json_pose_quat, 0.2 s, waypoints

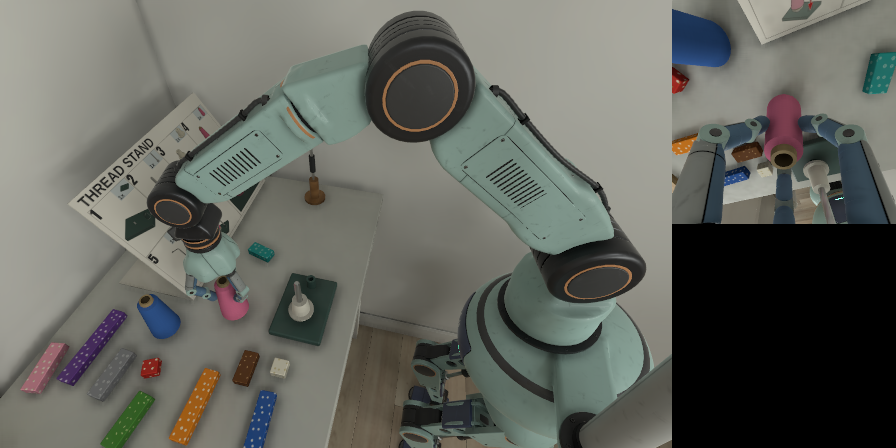R 535 150 90, -1 0 -100, -69 -73 1, 38, tips 0 -27 146, 23 13 146, -24 14 146. Base. Camera 209 419 668, 23 -64 -73, -94 -33 -1
{"arm": {"position": [0.535, 0.150, 0.090], "rotation": [0.002, 0.929, -0.370, -0.005], "gripper": 0.038, "thumb": [0.000, -0.027, 0.146], "index": [0.023, 0.013, 0.146], "middle": [-0.024, 0.014, 0.146]}, "base": [0.000, 0.000, 0.000]}

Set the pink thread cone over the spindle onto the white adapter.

{"arm": {"position": [0.529, 0.148, 0.128], "gripper": 0.023, "thumb": [0.000, -0.019, 0.144], "index": [0.014, 0.008, 0.142], "middle": [-0.015, 0.009, 0.143]}}
